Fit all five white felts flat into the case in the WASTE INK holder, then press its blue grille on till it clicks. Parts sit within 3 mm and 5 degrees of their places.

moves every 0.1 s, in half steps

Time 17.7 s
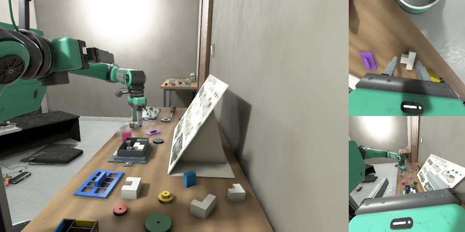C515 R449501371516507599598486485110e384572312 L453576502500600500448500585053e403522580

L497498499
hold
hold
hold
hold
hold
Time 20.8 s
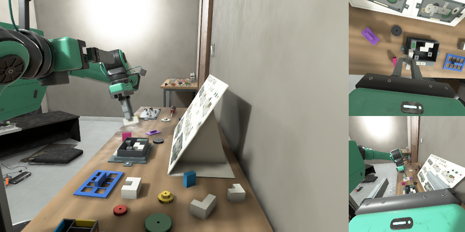C515 R449501371516507599598486485110e384572312 L457554445526596488491490401023e437528542

L523500399500490516500e554480401
L524506401509500525500e554458389
L522514406515502533500e549446388
L518526423515500528500e533464401
L513536443509500518500
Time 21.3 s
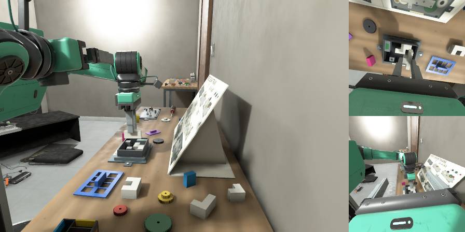C515 R449501370516507599598486485110e384572312 L463559419502600499495499400023e450519513

L505534472505500509500
L501522493
L499510503
hold
hold
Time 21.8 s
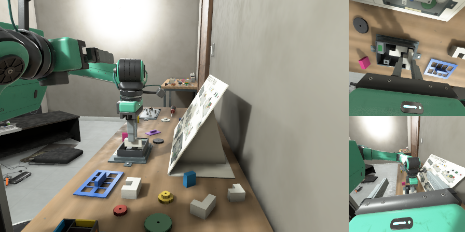C515 R449501371516507599598486485110e384572312 L464564417500600500495500400023e451521508

L498498501
hold
hold
L498498505
hold
hold
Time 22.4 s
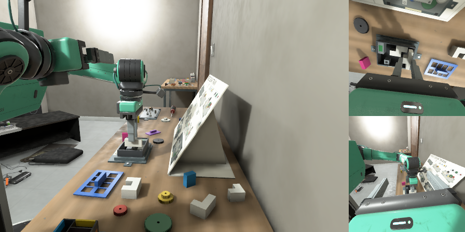C515 R449501371516507599598486485110e384572312 L464564417500600500495500400023e451521508

L499498503
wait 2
L498502501
L498508501497500499500
L498514501
L499516503
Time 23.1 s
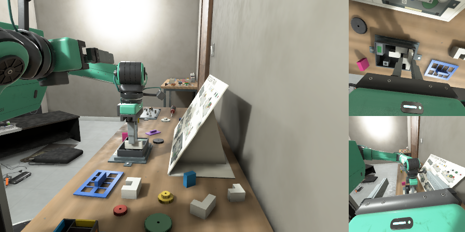C515 R449501371516507599598486485110e384572312 L464566417500600499495499400023e450523509

L498516501
L498516501
L498514501
L497512504
L497508504
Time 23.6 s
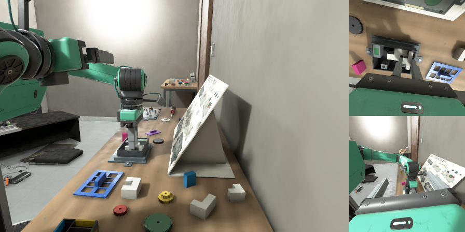C515 R449501371516507599598486485110e384572312 L464570417500600499495499400023e450525509

L499504503
hold
L498498501500500500520
hold
hold
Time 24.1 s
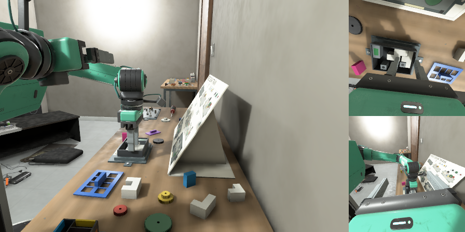C515 R449501371516507599598486485110e384572312 L464571417500600499495499400043e450525509

hold
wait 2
R506508508496498500500 L498488501
R519518515490496503500 L496472502
R529528528476494506500 L497446504498500496500
R532536539460490510500 L499422507496500493500
